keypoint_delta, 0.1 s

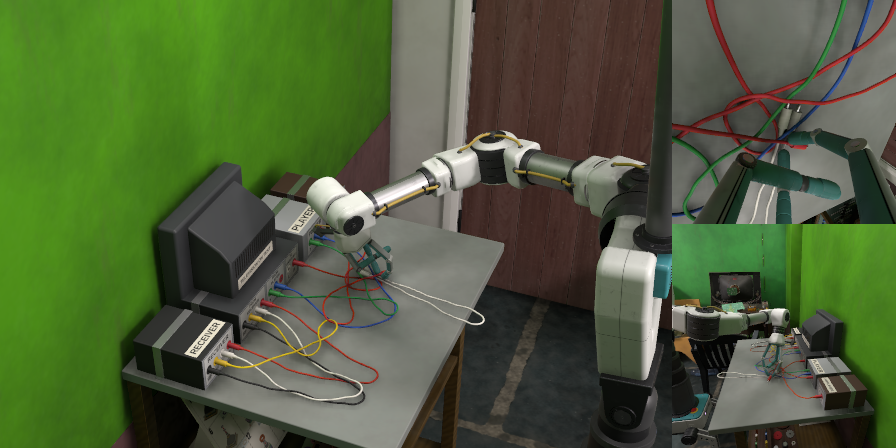R 82 1438 1914, 37 89 28, 71 -46 53, 40, tips 0 53 154, 11 6 199, -12 6 200. Base. Camera 1454, -1 56 83, 100 1 0

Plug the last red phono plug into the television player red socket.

R502503501502497503495501499i502498501m500500500 B500500500
